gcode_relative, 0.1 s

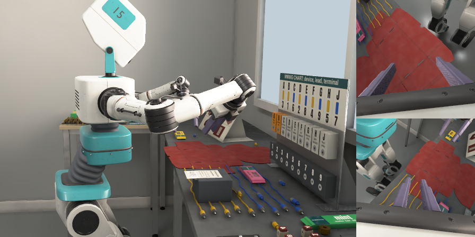R 379 -306 191, -8 74 -67, 96 23 13, 27. L 465 151 111, -15 -54 -83, -69 65 -30, 110. Base. Camera -187 -1462 444, 35 92 -16, 94 -35 1

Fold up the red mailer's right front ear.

T1 G91 G1 X-9.9 Y23.1 Z-6.9 A-7.1 B-1.1 C7.4 S17.0
T2 G91 G1 X1.2 Y-5.9 Z-4.0 A3.5 B-3.7 C-6.4 S110.0
